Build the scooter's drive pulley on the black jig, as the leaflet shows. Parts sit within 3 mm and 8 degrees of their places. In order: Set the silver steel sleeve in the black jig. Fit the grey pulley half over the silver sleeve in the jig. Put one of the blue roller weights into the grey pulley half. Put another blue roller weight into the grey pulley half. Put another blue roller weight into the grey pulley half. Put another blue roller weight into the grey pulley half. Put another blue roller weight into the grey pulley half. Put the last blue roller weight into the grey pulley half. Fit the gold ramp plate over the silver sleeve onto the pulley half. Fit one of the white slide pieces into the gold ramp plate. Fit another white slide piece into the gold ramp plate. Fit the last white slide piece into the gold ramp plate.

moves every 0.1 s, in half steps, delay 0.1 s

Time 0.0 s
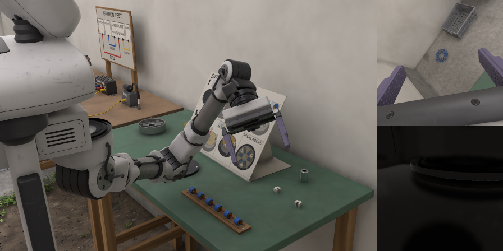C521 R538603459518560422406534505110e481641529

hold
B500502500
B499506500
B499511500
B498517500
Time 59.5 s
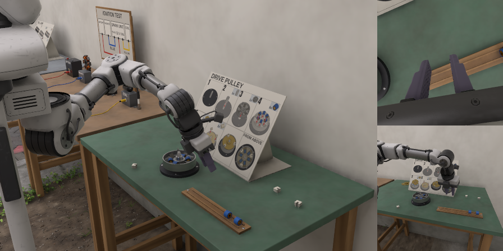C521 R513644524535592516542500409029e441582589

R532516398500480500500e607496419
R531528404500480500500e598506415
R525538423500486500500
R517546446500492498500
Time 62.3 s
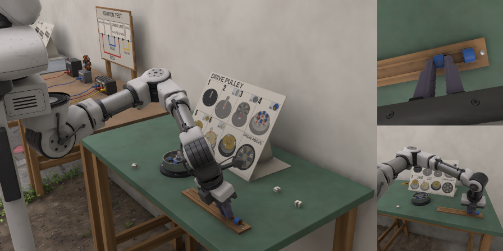C521 R522665495532592522557500418014e473590565

R498468502500498500500
R494444509498490502500
R492430521497480504500
R488434533495470505500e475466518
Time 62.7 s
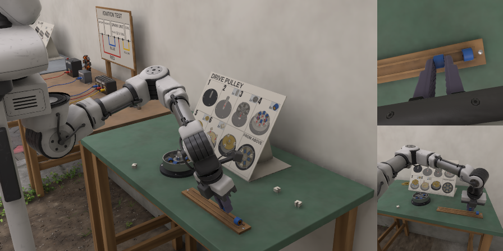C521 R521659495531592523559500419014e471587566

R483450542493464507500e472472522
R479466551493462507500
R478476555493462507500
R478486559493462507500
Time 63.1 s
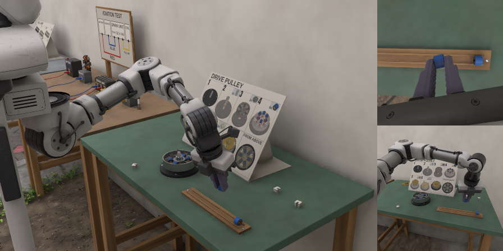C521 R518647504521595525577499436014e465582571

R475492561493460505500
R475496561491460505500e455500539
R475498561491462505500e451498538
R475500561491462503500
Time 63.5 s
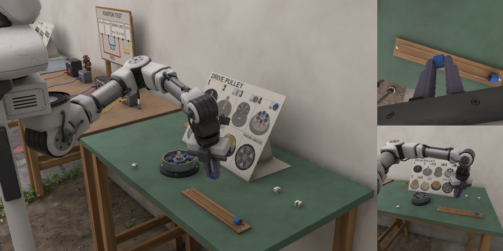C521 R513645517511597523592500460014e457582579

R475502561491462503500
R475500561489462502500
R475500561490460500500
R475500561492460501500e442502531
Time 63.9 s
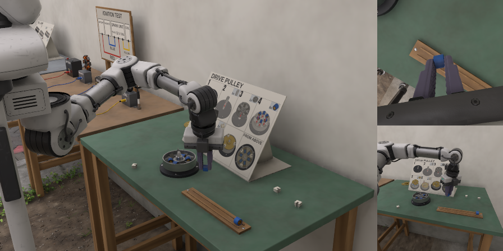C521 R508645530503598518599500487014e446584587

R475500561492462501500e440502528
R475500561492462499500e438508528
R475502561490462498500e437510526
R475502561490462498500
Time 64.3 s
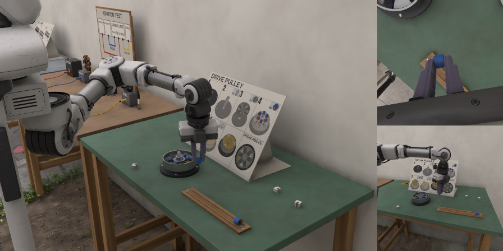C521 R503645542499599512599499516014e433585594

R475500561492462497500
R475502561492462497500
R475504563492462497500e435510515
R475508565492468497500e435508511
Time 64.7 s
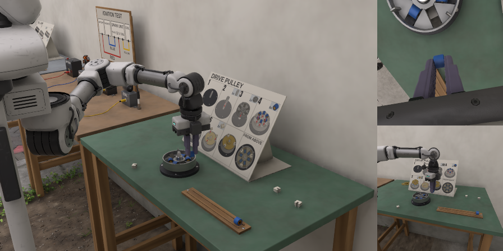C521 R498645555499600504591499542014e419588598

R475512563496478497500
R482514546498488498500
R489514527
R496510511
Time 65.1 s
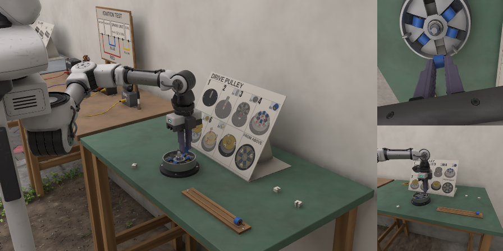C521 R493648568500600501582499558014e408590600

hold
hold
hold
R498512500
R498528500498500498500
